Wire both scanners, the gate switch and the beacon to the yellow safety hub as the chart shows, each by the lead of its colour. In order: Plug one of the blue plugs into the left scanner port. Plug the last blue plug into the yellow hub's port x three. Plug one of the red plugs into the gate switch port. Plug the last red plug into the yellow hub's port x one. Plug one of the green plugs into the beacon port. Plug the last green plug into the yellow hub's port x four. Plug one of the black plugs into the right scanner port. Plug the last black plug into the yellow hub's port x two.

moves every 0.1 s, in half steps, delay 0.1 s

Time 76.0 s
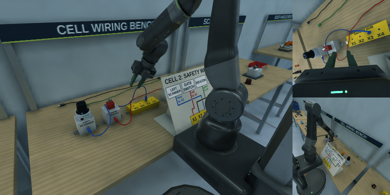C530 R489588440458590515589537527034e550464383

R578484610514542485500
R578494613514542485500
R578502613515542484500
R578510613513544482500
R577516612513544482500
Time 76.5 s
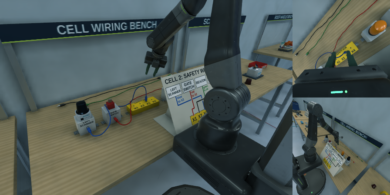C530 R511586472484591538597521491034e549466393

R578522610513544482500
R577528607512544484500
R576534606512544484500
R575538603513542482500
R573544599513542482500
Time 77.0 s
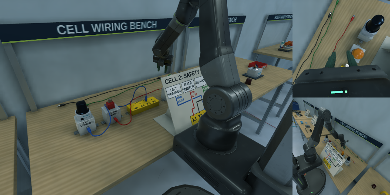C530 R530593498512588547590510458034e543475415

R573548596512542484500
R572554594510540483500
R570558590510538483500
R570562587510538483500
R567564584509536484500
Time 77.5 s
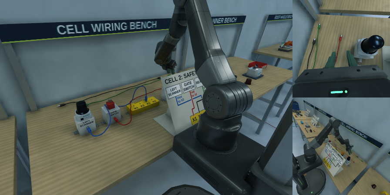C530 R548607523542579544570503429034e540495441

R560562574506532485500
R550554560507526488500
R536540542506518489500
R524526528503512492500
R510512513502506497500
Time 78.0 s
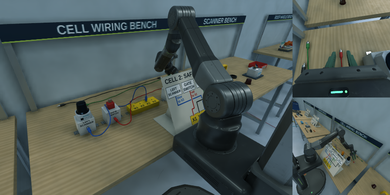C530 R562621540560571535551500414034e539515457

hold
hold
hold
R501498498
R501506498500500500497
R501518498500498500507
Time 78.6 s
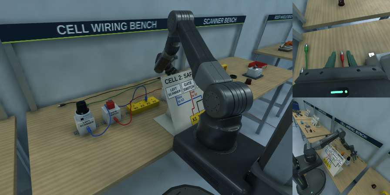C530 R563622541561571535549500413034e539516458

R501534498500496500490
R504544498500494500500
R503546500500494500500
R501538498502496501500
R500526500502496501500
